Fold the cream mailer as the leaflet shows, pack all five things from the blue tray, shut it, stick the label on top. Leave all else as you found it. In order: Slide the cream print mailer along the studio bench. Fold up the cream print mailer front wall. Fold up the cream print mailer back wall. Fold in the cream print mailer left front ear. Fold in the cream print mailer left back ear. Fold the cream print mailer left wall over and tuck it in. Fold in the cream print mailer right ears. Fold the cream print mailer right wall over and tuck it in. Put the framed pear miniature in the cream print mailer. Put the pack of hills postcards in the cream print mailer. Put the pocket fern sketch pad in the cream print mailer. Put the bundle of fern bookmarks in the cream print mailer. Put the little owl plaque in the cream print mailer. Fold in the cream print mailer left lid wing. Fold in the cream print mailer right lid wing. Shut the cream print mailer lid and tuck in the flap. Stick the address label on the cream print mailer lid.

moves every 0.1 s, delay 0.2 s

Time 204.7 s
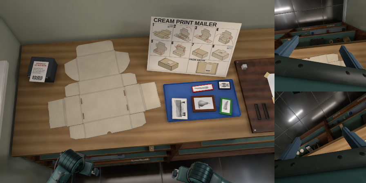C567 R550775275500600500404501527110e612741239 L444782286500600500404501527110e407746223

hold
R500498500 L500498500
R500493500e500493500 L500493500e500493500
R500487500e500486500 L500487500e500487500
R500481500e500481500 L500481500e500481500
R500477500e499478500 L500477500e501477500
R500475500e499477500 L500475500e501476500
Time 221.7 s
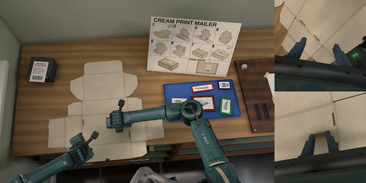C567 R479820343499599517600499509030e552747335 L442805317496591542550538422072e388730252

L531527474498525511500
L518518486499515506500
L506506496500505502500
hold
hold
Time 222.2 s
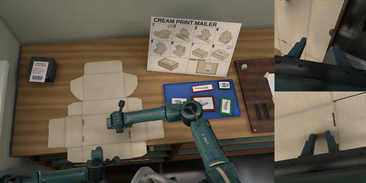C567 R479821343499598517600500509030e552747334 L457814304496590543509543410072e392735264

hold
hold
hold
L499501501
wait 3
L499510499501500500492
L499519498503500500500e500518496
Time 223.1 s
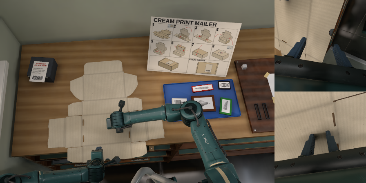C567 R479821343499598517600500509030e552747334 L457815304496590542509543410072e393735264

L498523500503500500500e499524492
L497521504503500500500
L498515511504500500500
L498507518504500500491
L498494514
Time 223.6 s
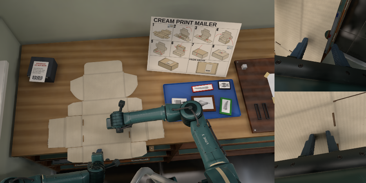C567 R479821343499598517600500509030e552747334 L456824305495588547509547412064e393743262

L498484508500500500487
L499481504
R501506499 L501484505501500500482
L500488506
L500489508501500500482
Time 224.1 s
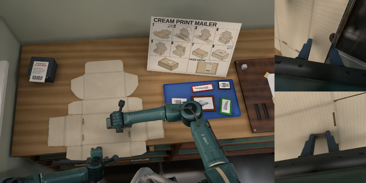C567 R478821343499598518600500508030e552747334 L455819309495587549509549413039e392742262

L500490509
L500492510500500500486
L500495511e503493507
L500499508500500500494
L500503504
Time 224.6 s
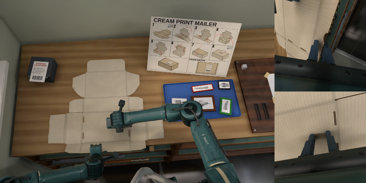C567 R478821343499598518600500508030e552747334 L455813313495586550508551414010e392738262

hold
hold
hold
L500506501497499499490
hold
hold
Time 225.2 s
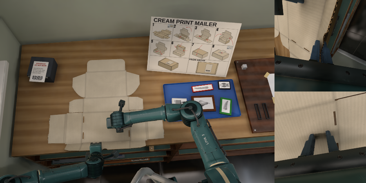C567 R478821343499598518600500508030e552747334 L455812314494585552508552415006e392737263

R501504498
R501495498
R502484498499499500520 L500509497493498498500
R511473505498499505500 L499509500483498498500
R522470508496498510500 L498508503472498497500
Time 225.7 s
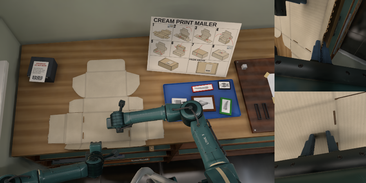C567 R479821343499598517600500509030e552747335 L455812316494585553507553416003e392737263

R523472509493496517500 L497509505467498497500
R518475508491495522500 L496510504467497497500
R516478510491495524500 L495512504467497497500
R517479513491495524500 L495514503467497497500
R517483517491494524500 L495516503467497498500
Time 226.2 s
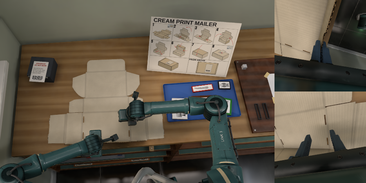C567 R488806346474596508596525513050e576743338 L455810320498599517508517402003e397728272

R516486520491494525500 L496517502467497498500
R516490523491495525500 L496518502468498499500
R517492525491495524500 L497518502470499499500
R516493524492495523500 L497518502474500499500
R514493522493495521500 L498517502477500500500
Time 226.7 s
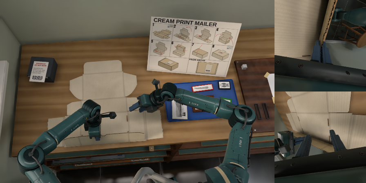C567 R498796355434574488572568513050e602751330 L454810325505592461509460409003e412733289

R514493521493495521500 L499514500483500500500
R515494523492495523500
R513503525493496520500 L500509495505501502500
R506519527496498512500 L499507492515501503500
R500525523499499505500 L500506490521501503500
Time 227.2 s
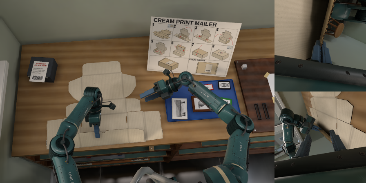C567 R507792368412537472537593506050e601763325 L453813327508571430507430429003e430745299

R499515511 L500507489525501503500
R499504503500500499500 L500508488526501503500
L500509488526501502500e467481474
L500511489526501502500e472485474
R499502502 L499511490526500501500
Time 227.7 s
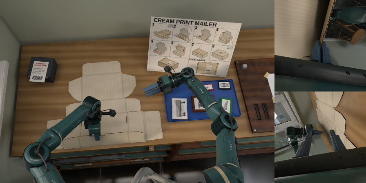C567 R508799376408525468525597503050e588767328 L454810324504592461510461409003e412733289

L499508490525500498500
L496502491524500492500
L494494492522499486500
L493486492520498483500
R492502499 L495484493516497484500
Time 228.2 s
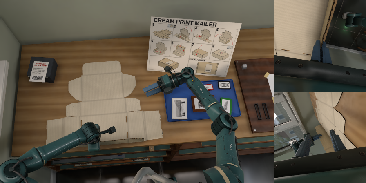C567 R508800377409525468526597502050e588767328 L453809319504600507511506401003e397726272

R474508497 L497491496508498490500
R457512496 L500499498
R452514496
R456513497500500500480
R465510497
